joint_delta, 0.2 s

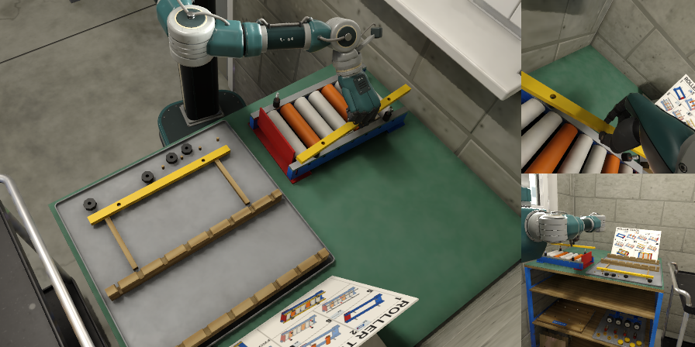R joints 92 1 -93 78 56 -73 70, 604 187 128, 3 -1 -100, 98 21 3, 6, tips 15 31 124, 16 61 126, 7 45 63, -10 43 56, -22 42 51. Torso joints 640. Base. Camera 1122 -354 1013, -45 25 -86, 40 91 5

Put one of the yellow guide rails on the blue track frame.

R500500500500500500500494t501518494i502483494m500499501r500499500l501499500 B500500500
